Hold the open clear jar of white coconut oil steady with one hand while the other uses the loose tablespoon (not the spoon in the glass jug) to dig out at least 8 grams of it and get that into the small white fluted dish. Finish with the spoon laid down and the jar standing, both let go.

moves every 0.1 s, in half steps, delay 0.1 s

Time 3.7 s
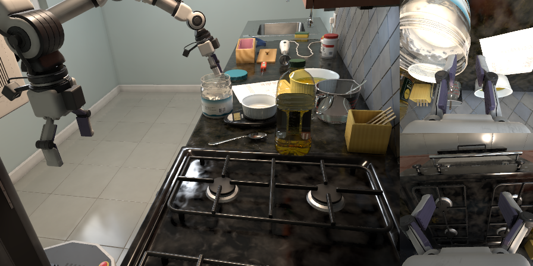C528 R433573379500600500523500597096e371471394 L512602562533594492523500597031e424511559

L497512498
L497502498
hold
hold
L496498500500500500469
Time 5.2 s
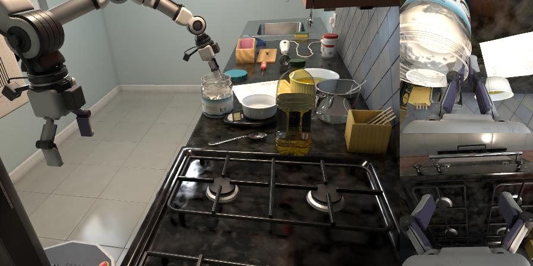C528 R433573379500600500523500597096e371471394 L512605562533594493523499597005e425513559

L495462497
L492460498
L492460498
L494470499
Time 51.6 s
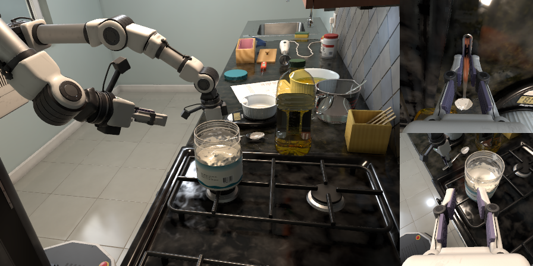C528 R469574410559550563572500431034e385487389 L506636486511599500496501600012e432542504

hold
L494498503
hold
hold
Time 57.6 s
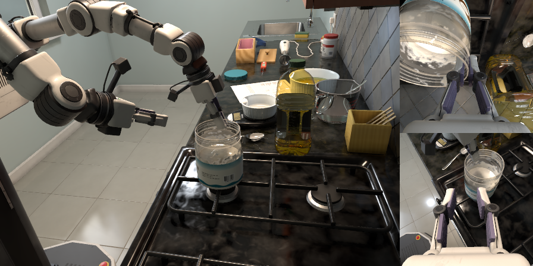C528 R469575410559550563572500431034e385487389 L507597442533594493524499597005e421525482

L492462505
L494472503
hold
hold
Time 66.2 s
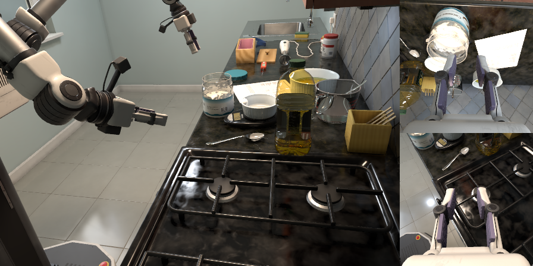C528 R469574411559551563572500431034e385487388 L491576568533594492523500597032e401491578

done
